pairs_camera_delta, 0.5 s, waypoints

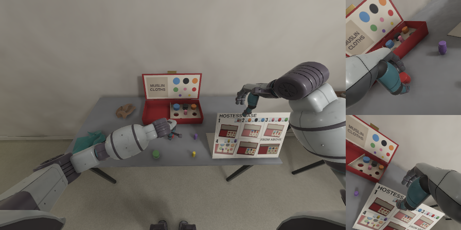R 346 -40 574, 0 65 76, 6 -76 65, 59, tips 21 18 153, 30 98 155, 5 98 155. L -9 133 814, 0 67 74, -24 72 -65, 52, tips 21 -22 153, 30 -94 155, 6 -94 154. Base. Head 0 48. Camera 732, 0 -67 -74

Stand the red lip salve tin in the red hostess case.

R: grip=+1 thumb thumb_x=+0 thumb_y=+0 thumb_z=+0 index index_x=+0 index_y=+0 index_z=+0 | L: position x=+0 y=+0 z=+0 grip=-17 thumb thumb_x=+0 thumb_y=-8 thumb_z=+0 index index_x=+0 index_y=+10 index_z=+0 middle middle_x=+0 middle_y=+10 middle_z=+0 | base forward=+0 left=+0 turn_left=+0.0 | head pan=+0.1 tilt=+0.0
